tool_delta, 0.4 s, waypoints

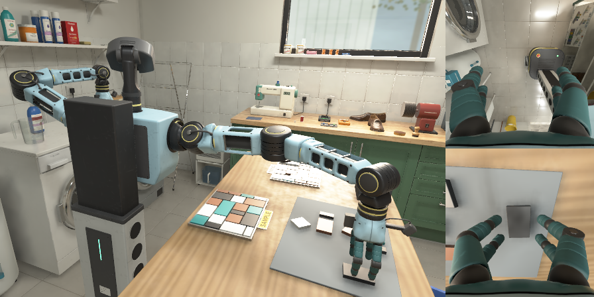R 354 474 557, 3 100 -2, -36 0 -93, 55, tips 19 -36 131, 19 35 131, -19 35 131, -19 -35 131. L -560 322 1330, -1 100 0, 94 1 -35, 112, tips 19 66 131, 19 -66 131, -19 -66 131, -19 66 131. Base. Camera 522, 1 32 95, 100 -3 0

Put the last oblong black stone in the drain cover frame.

R498498524501497499501t500500500i500500500m500500500r500500500 L500500500 B500500500
